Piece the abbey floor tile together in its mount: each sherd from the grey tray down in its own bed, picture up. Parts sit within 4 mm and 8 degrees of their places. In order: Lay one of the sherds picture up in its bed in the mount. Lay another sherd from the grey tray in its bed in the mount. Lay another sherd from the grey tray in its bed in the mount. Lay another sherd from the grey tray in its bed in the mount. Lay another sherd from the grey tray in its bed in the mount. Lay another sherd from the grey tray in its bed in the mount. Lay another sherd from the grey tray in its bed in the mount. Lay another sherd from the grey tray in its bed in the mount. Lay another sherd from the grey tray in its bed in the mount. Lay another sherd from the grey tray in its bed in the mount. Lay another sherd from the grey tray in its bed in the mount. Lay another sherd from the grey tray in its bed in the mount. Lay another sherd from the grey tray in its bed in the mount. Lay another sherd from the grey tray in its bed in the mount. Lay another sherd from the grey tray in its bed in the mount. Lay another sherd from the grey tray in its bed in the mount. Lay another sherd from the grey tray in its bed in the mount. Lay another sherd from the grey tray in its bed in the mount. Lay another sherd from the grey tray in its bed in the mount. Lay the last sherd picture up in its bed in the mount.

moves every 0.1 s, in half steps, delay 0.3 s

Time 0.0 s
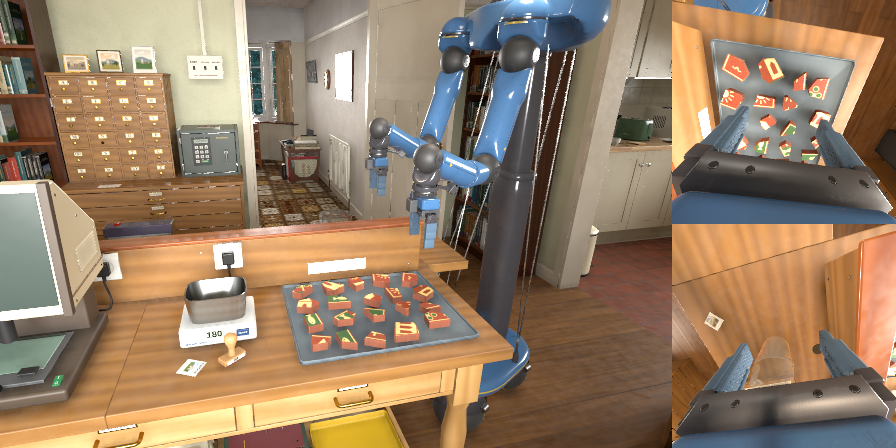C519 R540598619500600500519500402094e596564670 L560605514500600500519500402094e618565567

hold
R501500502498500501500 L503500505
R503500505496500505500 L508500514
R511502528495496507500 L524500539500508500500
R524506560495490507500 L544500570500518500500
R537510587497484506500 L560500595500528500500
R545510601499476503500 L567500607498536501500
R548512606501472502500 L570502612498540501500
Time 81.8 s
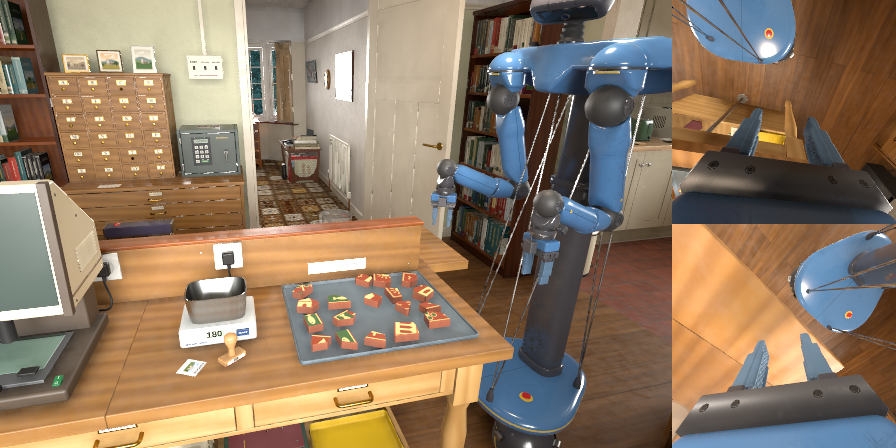C519 R609638636500600500593500463046e685601645 L648638517500600499526499403059e716601552

B526554483
B524549485
B522543487
B518536489
B514528491
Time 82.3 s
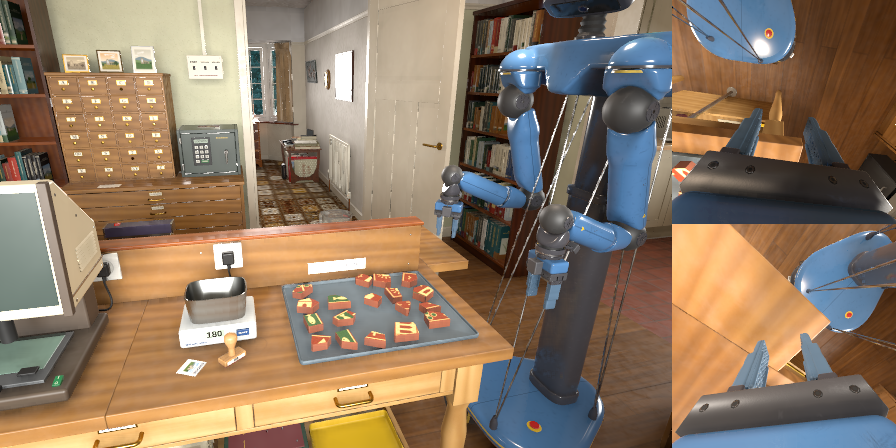C519 R606638606500600500590500456046e682601610 L636638484500600500519500402059e707601516

B509520494
B505511497
hold
hold
hold
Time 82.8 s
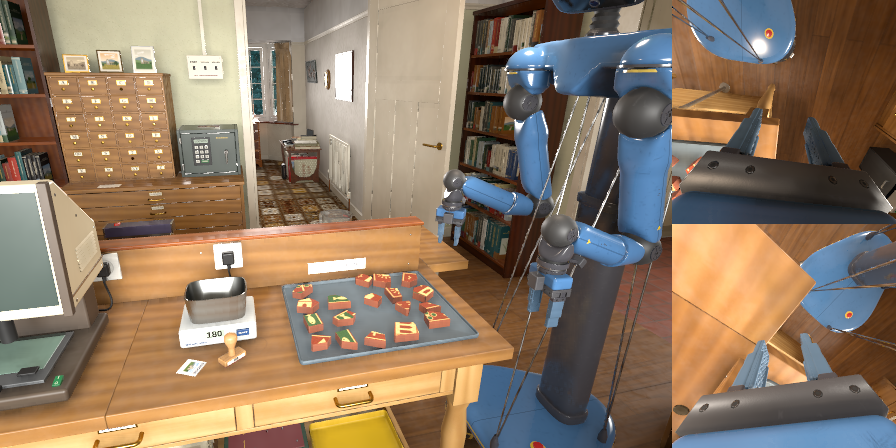C519 R603638589500600500588500453046e680601590 L628638466500600500515500401059e700601495

hold
hold
hold
hold
hold
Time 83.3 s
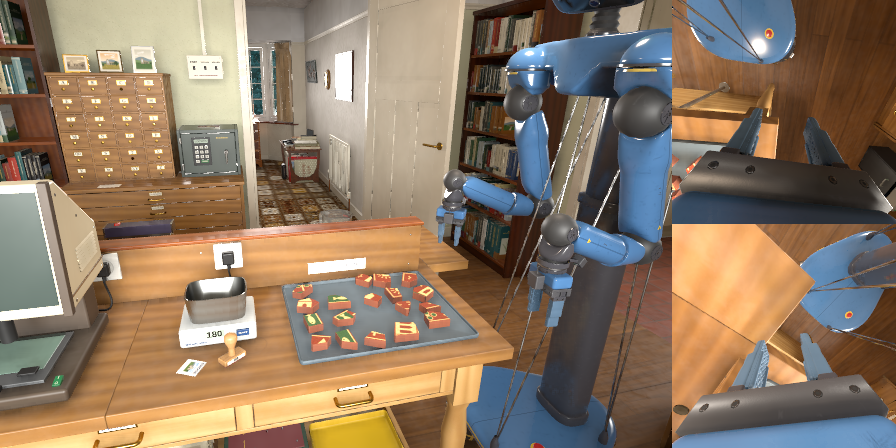C519 R603638589500600500588500453046e680601590 L628638466500600499515499401059e700601494

hold
R499498494499500503527
R495492480499498507500
R490482446499494510500
R482474411495488512500
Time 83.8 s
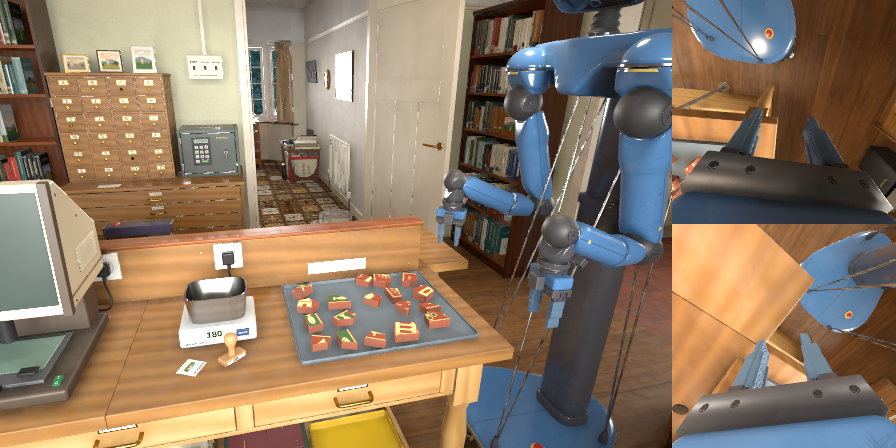C519 R603638589500600500588500453046e680601590 L628638466500600500515500401059e700601494

R474470388493478513500
R468468378492472514500
R464468374491468512500
R463470372491466509500
R460474371493466508500
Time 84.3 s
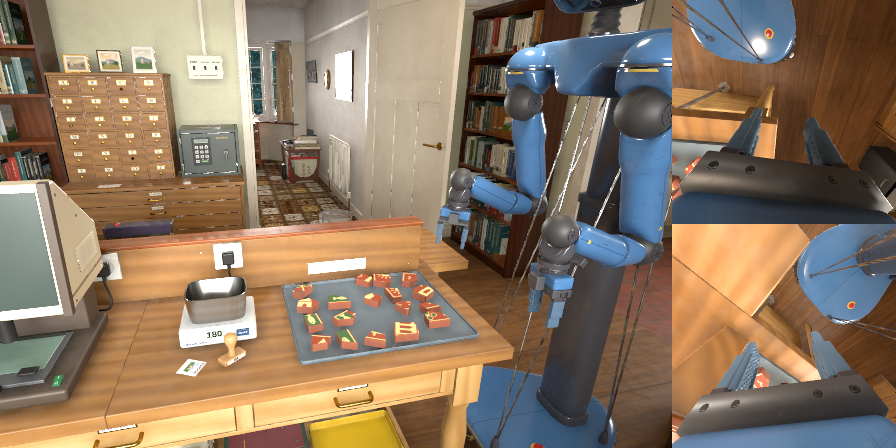C519 R599633571491600497592507462073e675602597 L628638466500600500515500401059e700601494

R456480373496466505500
R455484374497466504500
R454490377501468502500
R452498378504468500500
R451508380507466496500
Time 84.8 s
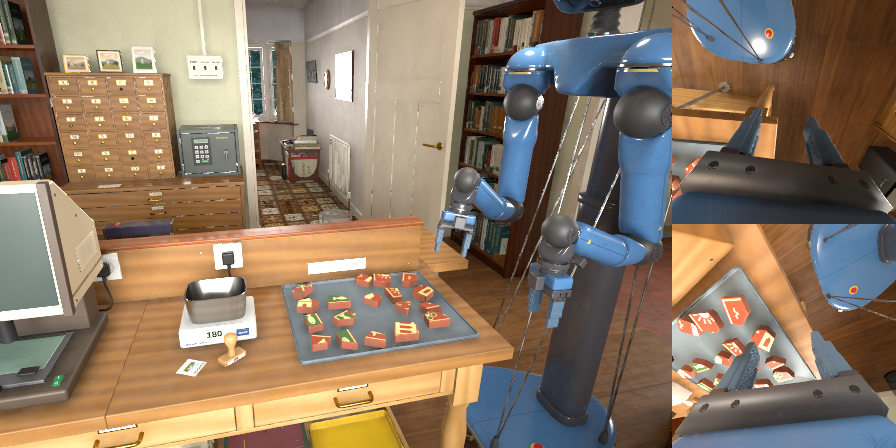C519 R589626537485598488599514491073e651606589 L628638466500600499515500401059e700601494

R454522386511466491500
R457534394517470486500
R464548410517476486500
R473562431513484490500
R484560459506492494500
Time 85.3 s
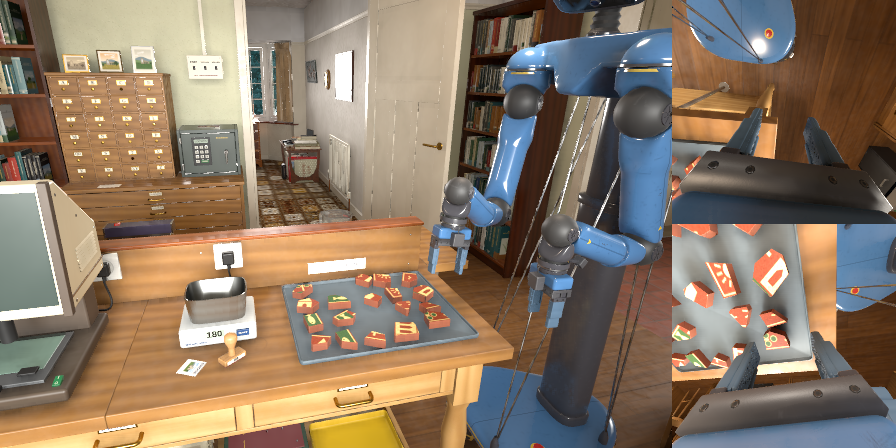C519 R576627504491599490597510522073e630600565 L628638466500600499515500401059e700601494

R494548485502496499500
R497532499
R498516501498500501500
hold
hold
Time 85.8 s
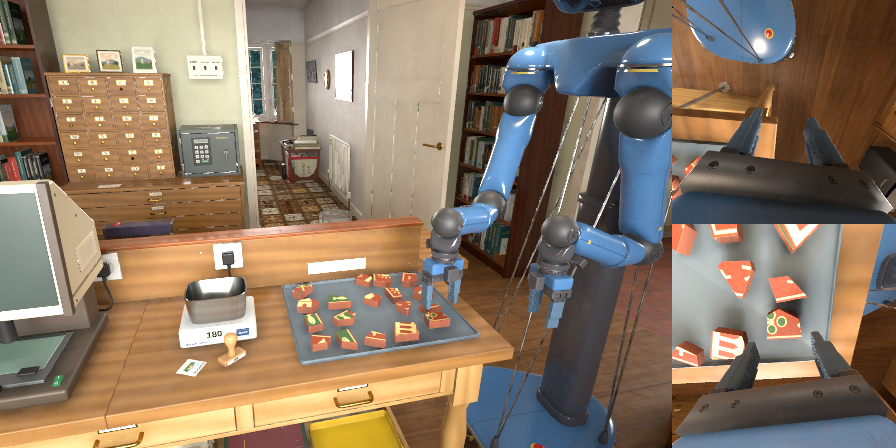C519 R570642488501600501593499535073e620591550 L628638466500600500515500401059e700601494

hold
hold
hold
R498516501
R498532501500498500500
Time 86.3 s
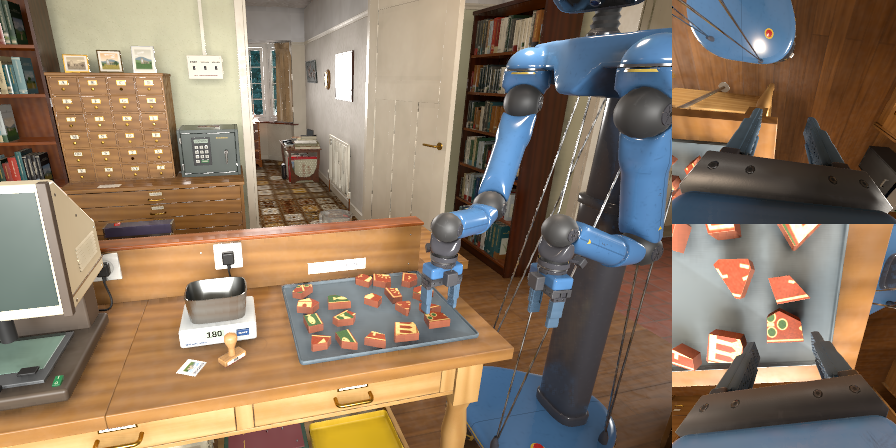C519 R570644488500600500593500535073e620591550 L628638466500600500515500401059e700601494

R500538500
R500536500
R500528500
R500518500
R500508500
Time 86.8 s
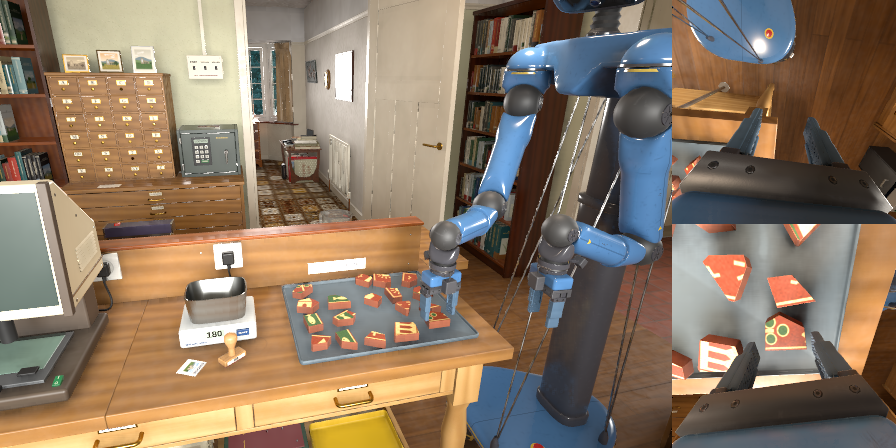C519 R570651488500600500593500536073e620591550 L628638466500600500515500401059e700601494

hold
hold
R501500502500500500460 L500500500500500500487
R501500502500500500460
R500500500500500500460
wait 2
